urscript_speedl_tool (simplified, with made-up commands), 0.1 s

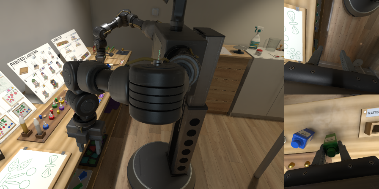R -293 592 1285, 0 100 0, 2 0 -100, 35. L -157 494 403, 0 100 0, 99 0 -11, 50. Base. Camera 668, 3 54 84, 100 -5 0

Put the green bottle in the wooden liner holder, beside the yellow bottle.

right: speedl(in_tool([-0.010, 0.078, -0.250, -0.01, -0.02, -0.64]), a=5)
right: rq_move(198)
left: speedl(in_tool([0.000, 0.000, 0.000, 0.00, 0.00, 0.00]), a=5)
left: rq_move(138)
set_base([0.000, 0.000, 0.00])
